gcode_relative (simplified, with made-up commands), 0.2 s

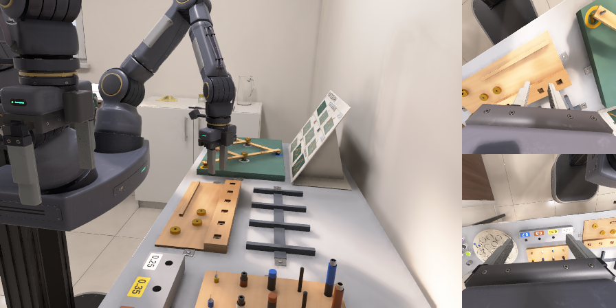R 268 -421 255, 0 0 -100, 0 100 0, 110. L 389 95 89, 0 1 -100, 52 85 1, 37. Base. Camera 543 -799 430, -12 94 -31, 99 14 4

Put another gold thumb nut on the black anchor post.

T2 G91 G1 X-3.6 Y-35.1 Z0.3 A0.0 B0.0 C7.1 S36.6
